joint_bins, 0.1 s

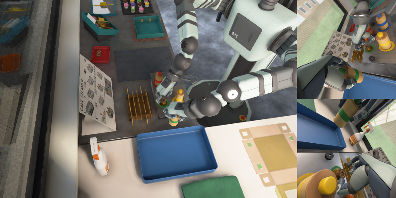R joints 112 3 59 84 52 11 -18, 579 18 114, 0 -1 -100, 99 17 0, 23, tips 14 14 90, 14 64 92, 6 37 62, -8 33 55. L joints 119 26 47 65 27 -43 -86, 630 154 202, 0 0 -100, -47 88 0, 28, tips 12 -18 104, 20 -60 105, 5 -59 105, -9 -36 47. Torso joints 568. Base. Camera 968 436 929, -33 -46 -82, -84 54 4

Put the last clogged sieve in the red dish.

127 128 127 128 127 129 128 64 128 130 128 128 125 128 128 128 128 128 128 128 128 128 128 128 128 128 128 43 128 128 128 128 128 128 128 128 128 128 128 128 128 128 128 128
